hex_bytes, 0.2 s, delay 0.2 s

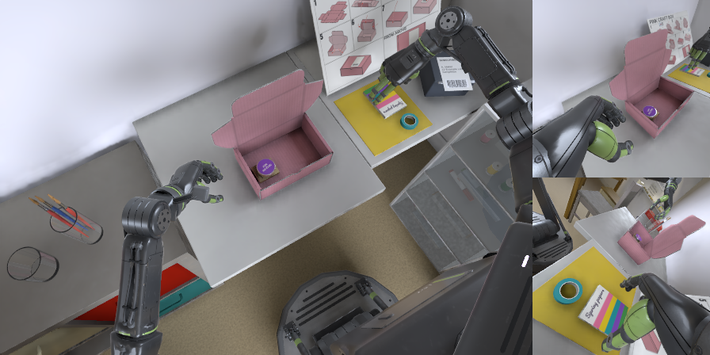R 330 845 611, -6 99 12, -86 1 -52, 96, tips 15 -10 124, 24 103 125, 7 104 125, -10 40 66, -21 39 59. L -128 761 292, 49 87 6, 15 -1 -99, 35, tips 15 -22 125, 21 -71 125, 4 -72 125, -13 -72 122, -28 -74 109. Base. Camera 903, -2 92 38, 100 2 0

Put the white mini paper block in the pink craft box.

8158098B08008008000E87FF8668008007B18018017C27F8800800800800800800800800800800800800A27800800800800800800800800800800800800800800800800800800
